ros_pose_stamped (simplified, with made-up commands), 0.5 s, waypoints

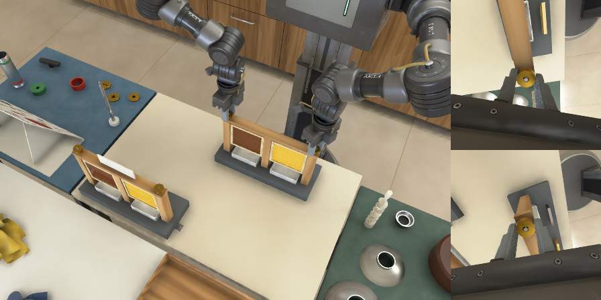R 418 -140 228, 0 0 -100, -100 5 0, 28. L 400 160 228, 0 0 -100, -94 35 0, 28. Base. Camera 1134 301 1210, -49 -31 -82, -52 85 -1
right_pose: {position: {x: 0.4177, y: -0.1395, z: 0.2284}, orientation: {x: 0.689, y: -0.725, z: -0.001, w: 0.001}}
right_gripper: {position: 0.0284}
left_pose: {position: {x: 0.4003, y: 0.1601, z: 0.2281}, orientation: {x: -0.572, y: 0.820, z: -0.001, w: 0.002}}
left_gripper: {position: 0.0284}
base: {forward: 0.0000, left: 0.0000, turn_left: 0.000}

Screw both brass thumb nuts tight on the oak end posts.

right_pose: {position: {x: 0.4178, y: -0.1394, z: 0.2283}, orientation: {x: 0.678, y: -0.735, z: -0.001, w: 0.001}}
right_gripper: {position: 0.0464}
left_pose: {position: {x: 0.3997, y: 0.1597, z: 0.2280}, orientation: {x: -0.564, y: 0.826, z: -0.001, w: 0.002}}
left_gripper: {position: 0.0463}
